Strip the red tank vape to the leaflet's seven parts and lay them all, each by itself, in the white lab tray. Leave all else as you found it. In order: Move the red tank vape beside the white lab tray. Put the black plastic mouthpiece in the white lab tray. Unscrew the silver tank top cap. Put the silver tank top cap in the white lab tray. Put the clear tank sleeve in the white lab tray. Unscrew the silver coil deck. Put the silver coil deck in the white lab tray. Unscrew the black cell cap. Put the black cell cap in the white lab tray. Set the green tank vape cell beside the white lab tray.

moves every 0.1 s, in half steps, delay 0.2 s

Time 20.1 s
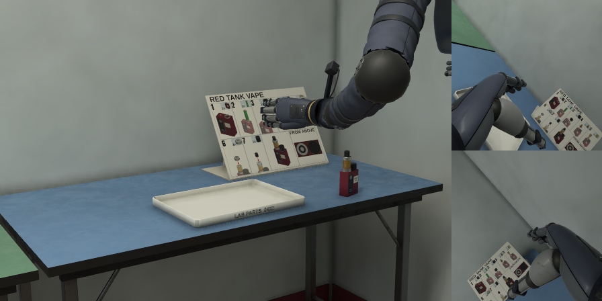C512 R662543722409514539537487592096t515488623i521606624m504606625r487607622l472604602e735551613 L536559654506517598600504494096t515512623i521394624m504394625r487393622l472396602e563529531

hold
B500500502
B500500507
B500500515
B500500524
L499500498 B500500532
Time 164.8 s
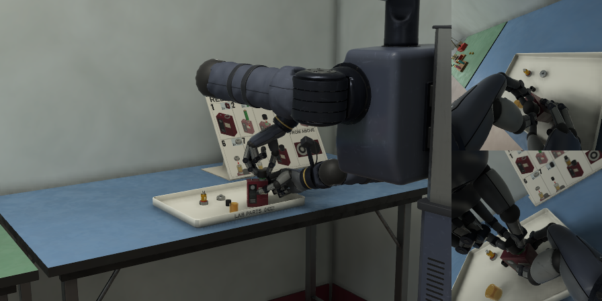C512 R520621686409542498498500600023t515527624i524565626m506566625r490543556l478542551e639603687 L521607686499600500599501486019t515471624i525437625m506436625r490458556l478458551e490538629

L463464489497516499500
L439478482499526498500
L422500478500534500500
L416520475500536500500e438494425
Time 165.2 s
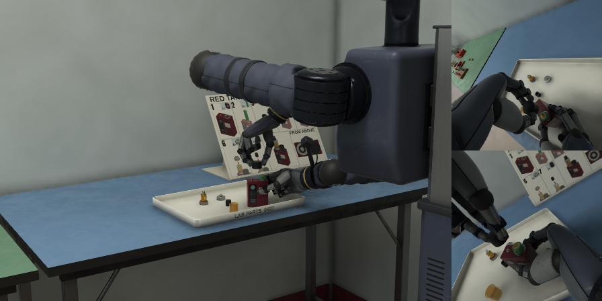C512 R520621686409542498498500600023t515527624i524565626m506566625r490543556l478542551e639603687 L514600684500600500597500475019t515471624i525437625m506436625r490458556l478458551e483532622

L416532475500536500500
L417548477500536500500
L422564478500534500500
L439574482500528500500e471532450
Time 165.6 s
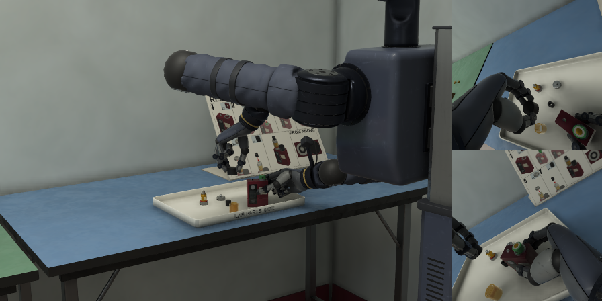C512 R520621686409542498498500600023t515527624i524565626m506566625r490543556l478542551e639604687 L496607679500600500587500450019t515471624i525437625m506436625r490458556l478458551e470533606

L456576488500520500500e482532469
Rt504531488e500498500 L478566494e493532488
L494556497503502501500e499530503
L502540499
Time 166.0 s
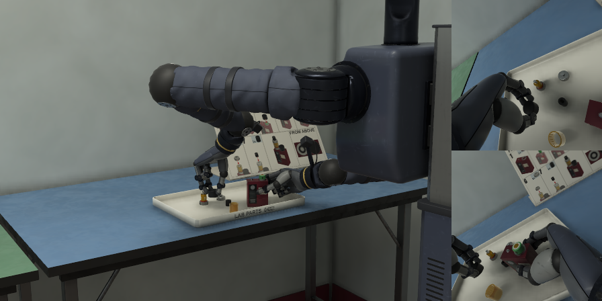C512 R520621686409542498498500600023t514527624i524565626m506566625r490543556l478542551e639603687 L486620677500600499578499438019t515471624i525437625m506436625r490458556l478458551e466538599

L501524502
L500512500
hold
hold
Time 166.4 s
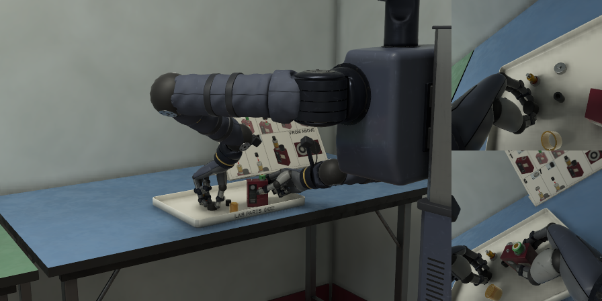C512 R520621686409542498498500600023t515527624i524565626m506566625r490543556l478542551e639604687 L486628676500600500578500437019t515471624i525437625m506436625r490458556l478458551e466543599

hold
Lt501490498i499505499m500505499
Lt499500500i500501500m500501500
Lt500502500i500499500m500499500
L500498500t500502500i500497500m500497500
L500488500500502500500t500503500i500496500m500496500
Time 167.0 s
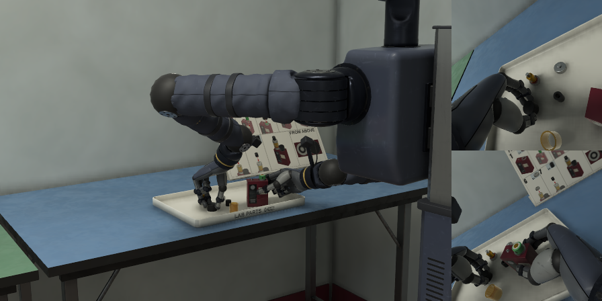C512 R520621686409542498498500600023t515527624i524565626m506566625r490543556l478542551e639604687 L486628676499600500578501438021t515472624i525436625m506435626r490458556l478458551e466544599

L500474500t500504500i500494500m500495500r500501502l500501501
L501450502500504500500i499496500r500503503l501503503
L506430503500508500500i499497500r500502506l501502505
Rt505531488i497481493m499487494 L526424506500514500500m500499500r500501504e501450495
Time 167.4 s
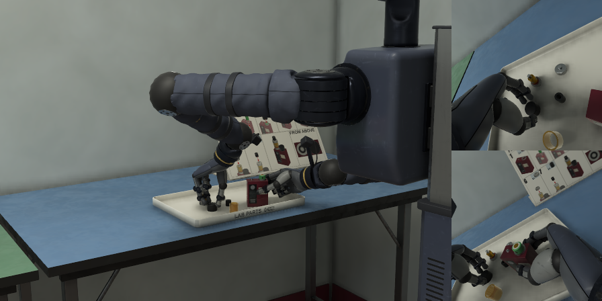C512 R520621686409542498498500600023t515527624i524565626m506566625r490543556l478542551e639604687 L486624676499600500577501437030t514476624i525431625m506430625r490458557l478459551e466541598

Re499498498 L548426511498520501500r500500503e507452508
L569436520498524501500r500500502l500499503e512464521
L584446525500526500500r500500502e519468533
L593462525499530498500r500500502e523478540
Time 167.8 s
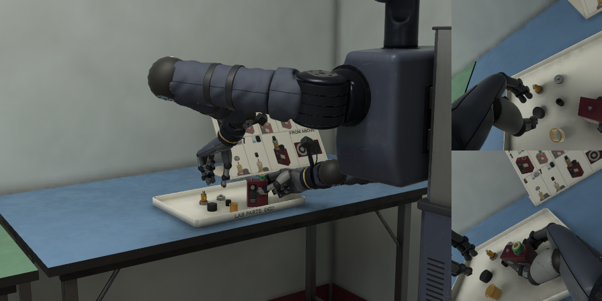C512 R520622686409542498498500600023t516527624i525565626m506566625r490543556l478542551e639604687 L491611678499600500571501430033t514477624i524429625m506429625r490460562l478461556e466534597

L594472526499530498500r500500502l500500501e529482546
L591494526500532500500r500500502
L579512521500532500500r500500502l500501501
L547530514500524500500
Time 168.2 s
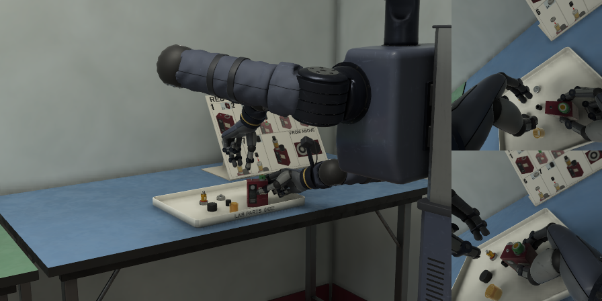C512 R520622686409542498498500600023t516527624i525565626m506565625r490543556l478542551e639603687 L510602683500600500555500417033t514477624i524429625m506429625r490460564l478460558e471528606

L516540504500516500500
L502538499502510499500l501500501
L497526499502508499500
L499514498
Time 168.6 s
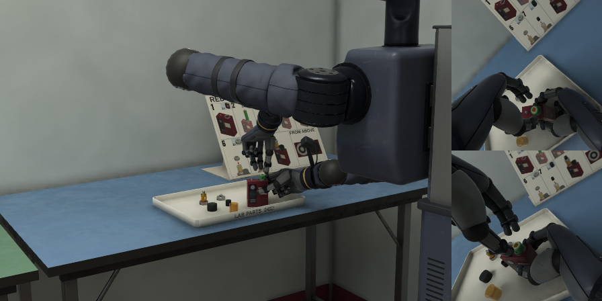C512 R520622686409542498498500600023t516527624i525565626m506565625r490543556l478542551e639603687 L521607686499600500539500408033t515477624i524429625m506429625r490460566l478461559e474532612

hold
hold
hold
Lt500495500i500504500m500505500
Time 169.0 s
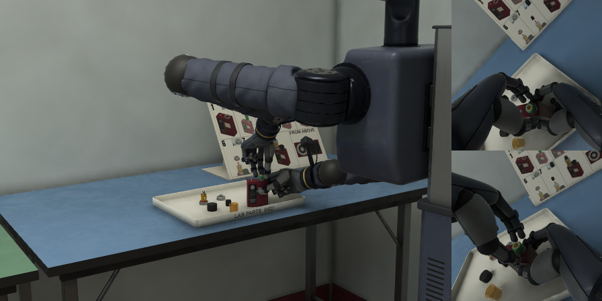C512 R520622686409542498498500600023t516527624i525565626m506565625r490543556l478542551e639603687 L521611686499600500536501407033t515477624i524429625m506429625r490460566l479461560e474534611

hold
Li500504500m500505500
Lt500496500i500504500m500505500
Lt500496500i500504500m500505500
Lt500496500i500504500m500505500
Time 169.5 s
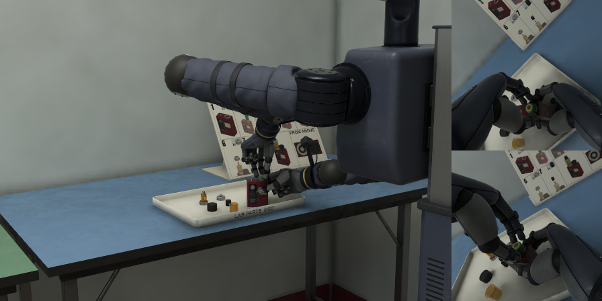C512 R520622686409542498498500600023t516527624i525565626m506565625r490543556l478542551e639603687 L521610686499600500536501407024t515473624i524433625m506434625r490460566l479461560e473534611

Lt500496500i500505500m500506500
Lt500496500i500505500m500506500
Lt500496500i500505500m500506500
L500498500t500501500i500505500m500501499
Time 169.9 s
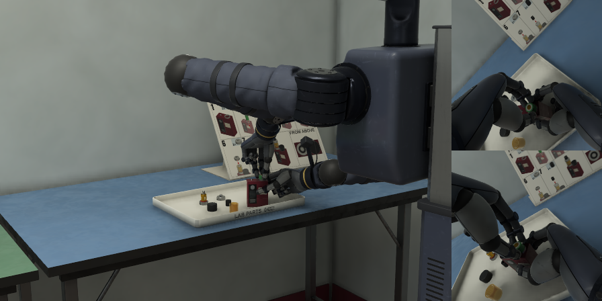C512 R520622686409542498498500600023t516527624i525564626m506565625r490543556l478542551e639603687 L521610686499600500536501407013t515468625i524439625m506440626r490460566l479461560e473534611

L500486500t501495499i499501500m500504498e503484501
L500472500t501488496i499503498m500506496r500499498l500500498
L502450499t502482494i499505497m500508496r500500497
L501434497t501486496i499505498m499506498l501500497
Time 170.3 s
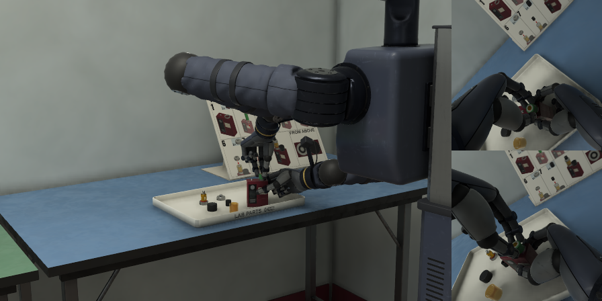C512 R520621686409542498498500600023t516527624i525564626m506565625r490543556l478542551e639603687 L521608686499600500536501407012t515469625i524441626m506442626r490460566l479461560e474533611

L492430493t501488496i499506498r500500497
L478438483m499507497r500500497l501499497e490460467
L448464463e470476436
L424494445t500489497r500500497l500500498e460494415
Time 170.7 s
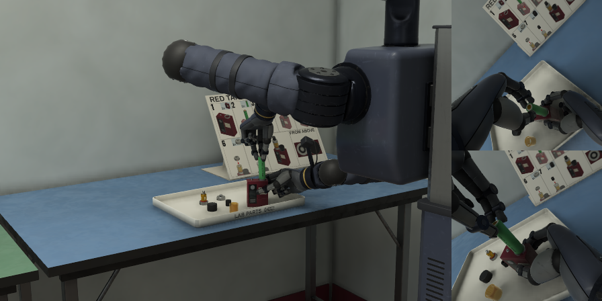C512 R520622686409542498498500600023t516527624i525564626m506565625r490543556l478542551e639603687 L519594684499600501536501407010t515466624i524440625m506442626r490460562l479460556e472524606

Ri496481493m500488496 L410514437t500488496l500500498
L409524435499498498500r500499497l500500498
L413534437t500487496l500499498
L419544441r500499498l500499498e477524409
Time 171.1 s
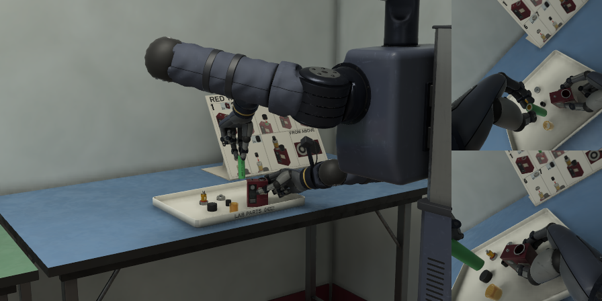C512 R520622686409542498498500600023t516527624i524565626m506565625r490543556l478542551e639603687 L504594674499600501536501407010t515467624i524441625m506443625r490460559l479460554e465524591

L432554451
L448562463i498507498r499499499l500499499
L472564479t500486496l500499499
L489558493
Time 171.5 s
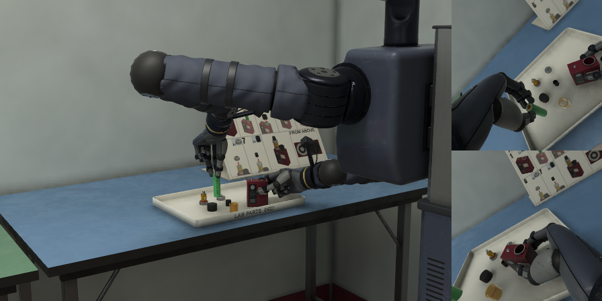C512 R520621686409542498498500600023t516527624i523565626m507565625r490543556l478542551e639603687 L487606662500600500537500407010t515467624i524441625m506442625r490459557l478459552e459532571

L499542498r500499499
L503526501
L501512502
L500502500501500502500
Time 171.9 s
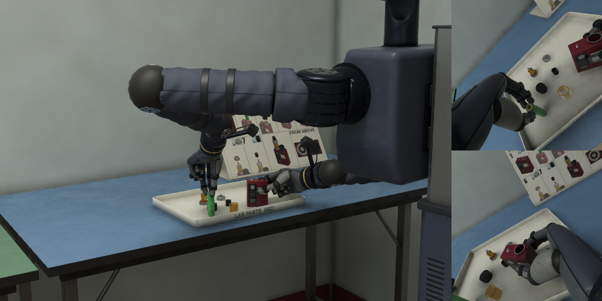C512 R520621686409542498498500600023t516527624i523565626m507565625r490543556l478542551e639603687 L485616660500600500537500407010t515467624i523441625m506442625r490458556l478458551e459538571

hold
L500500500
hold
hold
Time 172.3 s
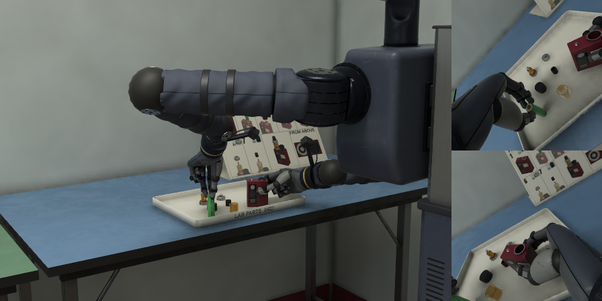C512 R520621686409542498498500600023t516527624i523565626m507565625r490543556l478542551e639603687 L485616661499600500537500407010t515467624i523441625m506442625r490458556l478458551e459538571

R500500500t502517495i499490497m500494497 Lt500493498i500504499m500503499
Rt499500500i500499500m500499500 Lt501500500i500501500m500501500
Rt500499500i500502500m500501500 Lt500502500i500498500m500499500
Rt500498500i500503500m500503500 L500498500t500503500i499497500m500497500
Rt500497500i499504500m500504500 L500490500t500503500i500496500m500496500
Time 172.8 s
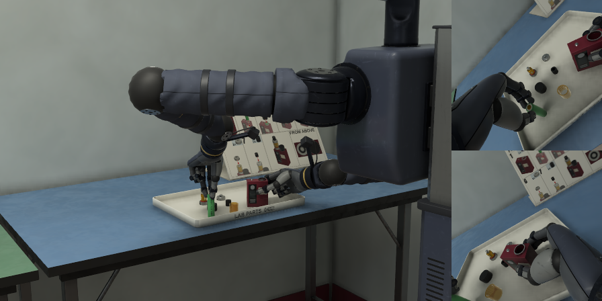C512 R520621686409542498498500600025t515525625i524565626m507566625r490543556l478542551e639603687 L485616661499600500537500407012t515468625i524440626m506442626r490458556l478458551e459538571

Rt500493500i500508500m500508500r500499502l500499501 L500476500t500507500i500492500m500490500r500501502l500501501e501482497
R507494500t500486499i500514499m500514500r500500504l501497503 L498454497504498495500t500511500i500488500m500486500r500503503l501503503e500474477
R519486501t500489500m500511500r500499503l500499504 L493442492507494489500t500509500i500490500r500501506l500501504e500476461
R531474501r500498506l500499503 L486448485513490483500r500501504l500501503
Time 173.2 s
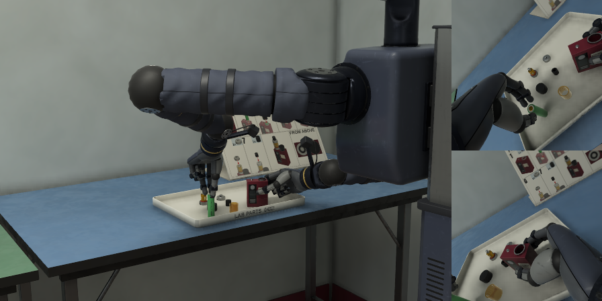C512 R519621686409542498498500600033t515522625i523570626m507570625r490543556l478542551e639603687 L485614661499600500537500407020t515472625i523436626m506437626r490458556l478458551e459536571

R540462502501496497500r500498505l500499506 L484460481519488477500r500500503l500499504
R546454503501490490500r500500504 L483470480520486475500r500500502l501501504
R547444505503482485500t500501500r500500502 L482470481519486473500r500500502l501501504
R544442504505476481500r500500502e544426551 L482472481521486472500r500500502
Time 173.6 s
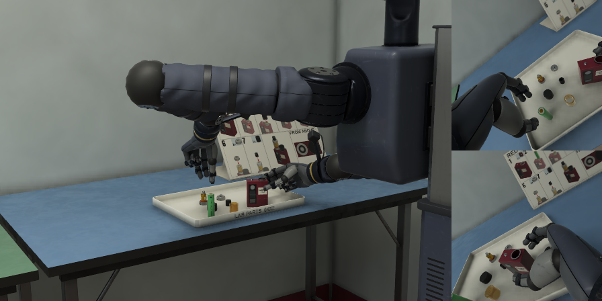C512 R527615686410544497496500600056t515511625i523582625m507581625r490540563l478539557e647598690 L483603658513598512544505410040t515481625i523426626m506426626r490460562l478460556e459535555

R541442504505474481500e541416550 L483472480522488474500r500500502
R540444505504474479500 L483472480520488475500r500500502
R541444504504474479500 L482472481520486475500r500500502
R539446503504474479500 L484474481520486475500
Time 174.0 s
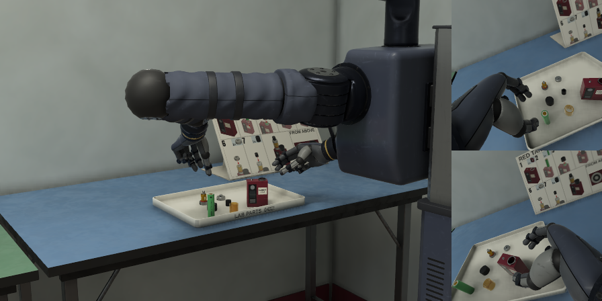C512 R536604686419556484480499598055t515512625i523582625m507581625r490541566l478539559e656582700 L480596654530591528554508416040t515481625i523426626m506426626r490460565l479461559e462538541

R536450502505476481500 L485474483518488476500
R527462503504482486500 L487480486515490482500
R517476502501488490500 L491488492509494488500
R508488502 L497494495506498494500
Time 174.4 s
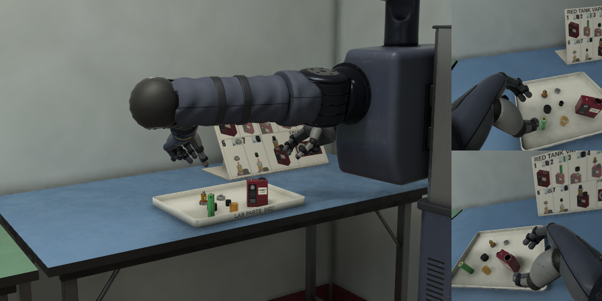C512 R544594686430566474464499593055t515512625i523582625m507581625r490541566l478539559e662569704 L477591652541581542562509422040t515481625i523426626m506426626r490460566l479461559e464540533

hold
L500500500500500500500
hold
hold
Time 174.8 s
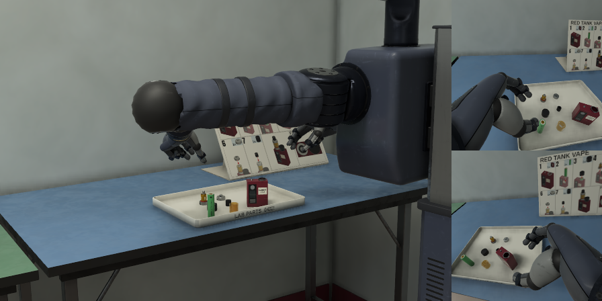C512 R547591687434570471459500591055t515512625i523582625m507581625r490541566l478539559e665564704 L476589650544576547565509424040t515481625i523426626m506426626r490460566l479461559e466540530

hold
hold
hold
hold
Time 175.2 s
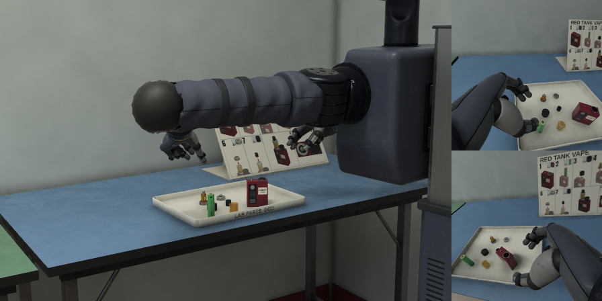C512 R547591687434570471459501591055t515512625i523582625m507581625r490541566l478539559e665564704 L476589651544577547565509424040t515481625i523426626m506426626r490460566l479461559e466540530

hold
hold
hold
hold
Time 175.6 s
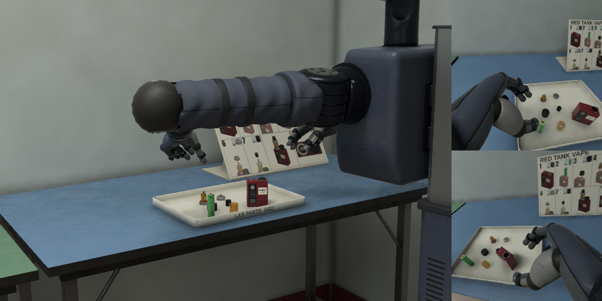C512 R547591687434570471460501591055t515512625i523582625m507581625r490541566l478539559e665564704 L476589651544577547565509424040t515481625i523426626m506426626r490460566l479461559e466540530

done
